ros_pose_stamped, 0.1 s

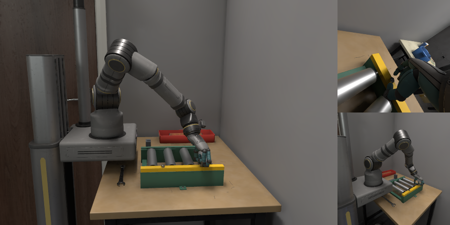R 413 -197 76, 0 0 -100, 35 -94 0, 15, tips 14 20 90, 14 58 92, 5 37 62. Base. Camera 203 -1097 465, 10 97 -21, 100 -10 1
pose: {position: {x: 0.4133, y: -0.1968, z: 0.0762}, orientation: {x: -0.984, y: -0.178, z: 0.001, w: 0.001}}
gripper: {position: 0.0145}
thumb: {thumb_x: 0.0142, thumb_y: 0.0203, thumb_z: 0.0904}
index: {index_x: 0.0142, index_y: 0.0583, index_z: 0.0917}
middle: {middle_x: 0.0054, middle_y: 0.0365, middle_z: 0.0621}
base: {forward: 0.0000, left: 0.0000, turn_left: 0.000}

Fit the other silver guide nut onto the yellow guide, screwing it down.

pose: {position: {x: 0.4138, y: -0.1967, z: 0.0761}, orientation: {x: -0.875, y: -0.485, z: 0.001, w: 0.001}}
gripper: {position: 0.0152}
thumb: {thumb_x: 0.0144, thumb_y: 0.0200, thumb_z: 0.0906}
index: {index_x: 0.0142, index_y: 0.0584, index_z: 0.0917}
middle: {middle_x: 0.0054, middle_y: 0.0365, middle_z: 0.0622}
base: {forward: 0.0001, left: 0.0000, turn_left: 0.000}
